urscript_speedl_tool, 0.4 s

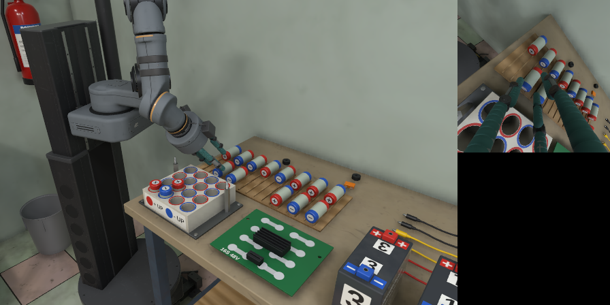R -37 500 910, 43 76 49, 50 -66 57, 47. Base. Camera 563, 0 46 89, 100 0 0

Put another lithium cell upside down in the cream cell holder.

speedl(in_tool([-0.001, -0.004, 0.010, 0.00, 0.00, 0.00]), a=5)
rq_move(162)
set_base([0.000, 0.000, 0.000])
